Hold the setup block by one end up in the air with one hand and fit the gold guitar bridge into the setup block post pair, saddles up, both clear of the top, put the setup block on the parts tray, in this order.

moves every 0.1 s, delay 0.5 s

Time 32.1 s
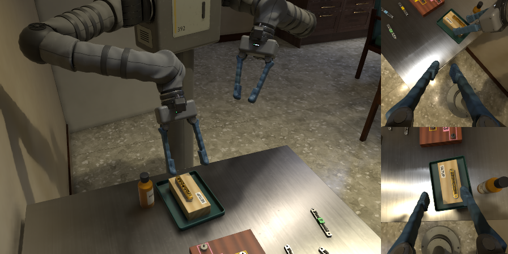C534 R496635411522585453409500458076e399569453 L532610450474584452413501549027e595584544

hold
hold
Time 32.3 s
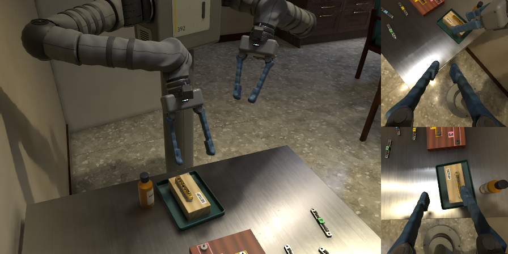C534 R498631412522586453409500458076e401568452 L532610450474584452413501549027e595584544

hold
hold
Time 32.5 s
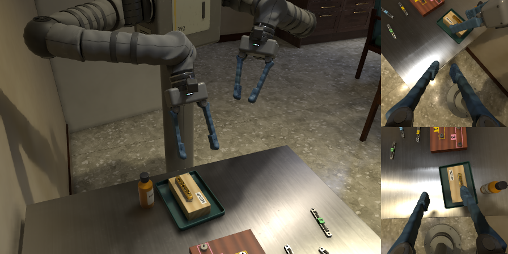C534 R500628413522586454409500458076e403566451 L532610450474584452413501549027e595584544

hold
hold
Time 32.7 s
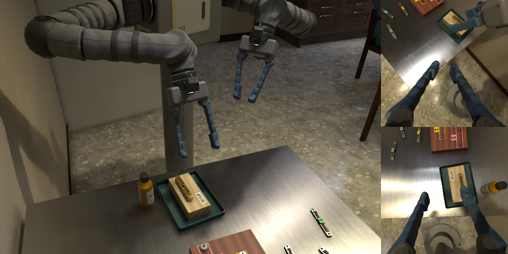C534 R501627413521586454409500458076e404565451 L532610450474584452413501549027e595584544

hold
hold
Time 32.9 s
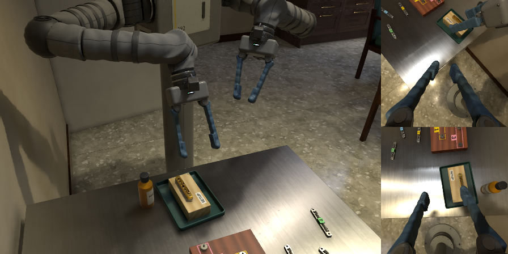C534 R501627413521586454409500458076e404565451 L532610450474584452413501549027e595584544

hold
hold
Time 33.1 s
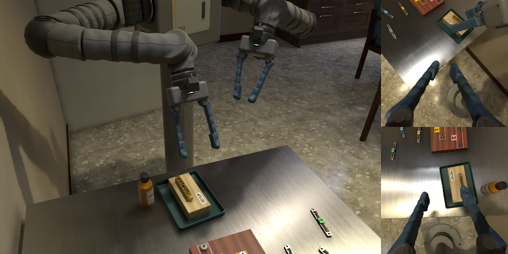C534 R501627413521586454409500458076e404565451 L532610450474584452413501549027e595584544

hold
hold
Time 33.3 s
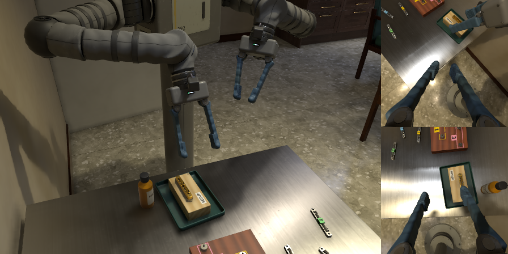C534 R501627413521586454409500458076e404565451 L532610450474584452413501549027e595584544

done
